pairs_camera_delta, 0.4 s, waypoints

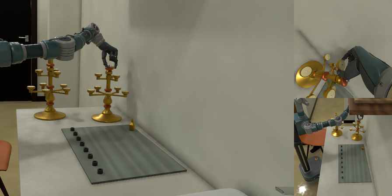R -201 -179 1779, 13 98 -11, 84 -5 54, 22, tips 16 21 124, 16 70 125, 7 45 63, -10 43 56, -22 42 51. Base. Camera 495, 7 -98 -20

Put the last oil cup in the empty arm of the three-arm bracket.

position x=+0 y=+4 z=-1 grip=-15 thumb thumb_x=+0 thumb_y=+14 thumb_z=-3 index index_x=+1 index_y=-14 index_z=-4 middle middle_x=+0 middle_y=+0 middle_z=+1 ring ring_x=+0 ring_y=+0 ring_z=+0 little little_x=+1 little_y=-1 little_z=+0 | base forward=+0 left=+0 turn_left=+0.0
